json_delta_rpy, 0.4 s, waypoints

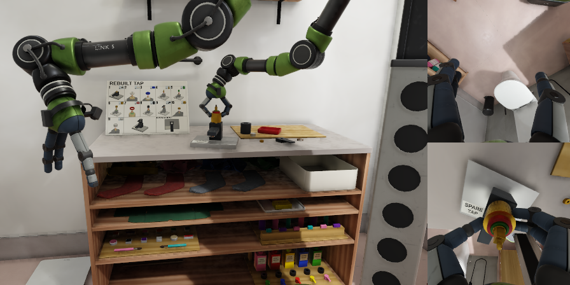R 633 -196 123, -1 0 -100, -58 -81 1, 39, tips 0 -28 129, 12 28 130, -12 28 130. L 442 593 129, 0 0 -100, -100 0 0, 126, tips 0 75 145, 12 -74 147, -12 -74 147. Base. Camera -142 906 344, 56 -79 -24, -81 -58 1

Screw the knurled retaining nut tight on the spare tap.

{"right": {"position": {"x": 0.1, "y": 0.2, "z": 1.3}, "rotation": {"roll": 0.4, "pitch": -0.5, "yaw": -39.8}, "grip": 0.19, "thumb": {"thumb_x": 0.0, "thumb_y": 4.1, "thumb_z": -1.0}, "index": {"index_x": 0.0, "index_y": -3.5, "index_z": -0.9}, "middle": {"middle_x": 0.0, "middle_y": -3.0, "middle_z": -1.0}}, "left": {"position": {"x": 0.2, "y": 0.1, "z": 0.1}}, "base": {"forward": -0.2, "left": 0.0, "turn_left": 0.0}}
